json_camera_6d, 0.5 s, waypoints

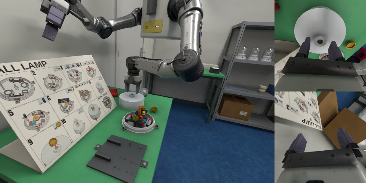R -305 -223 457, -7 94 -33, 66 -21 -72, 94. L -31 -6 809, -7 93 36, 94 18 -29, 55. Base. Camera 380, 7 -93 -36
{"right": {"position": [-0.305, -0.223, 0.457], "rotation": [0.746, 0.271, 0.608, 0.662, -0.207, -0.720], "gripper": 0.094}, "left": {"position": [-0.031, -0.006, 0.809], "rotation": [0.333, -0.321, 0.886, 0.941, 0.180, -0.288], "gripper": 0.055}, "base": [0.000, 0.000, 0.000]}

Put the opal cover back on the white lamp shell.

{"right": {"position": [-0.305, -0.223, 0.458], "rotation": [0.746, 0.271, 0.608, 0.662, -0.207, -0.721], "gripper": 0.094}, "left": {"position": [-0.032, 0.014, 0.817], "rotation": [0.333, -0.314, 0.889, 0.940, 0.178, -0.290], "gripper": 0.055}, "base": [0.000, 0.000, 0.000]}
